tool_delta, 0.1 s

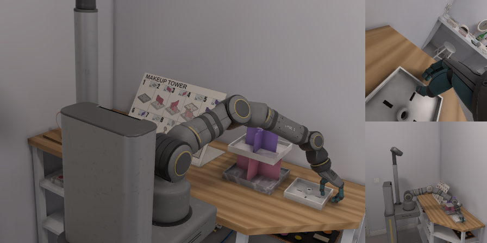R 540 709 1245, 0 97 25, 82 14 -56, 25, tips 13 20 104, 17 57 105, 3 58 105. Base. Camera 736, 2 36 93, 100 -6 0

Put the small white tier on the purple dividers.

R498501507500500500492t500503500i500495500m500495500 B500500500
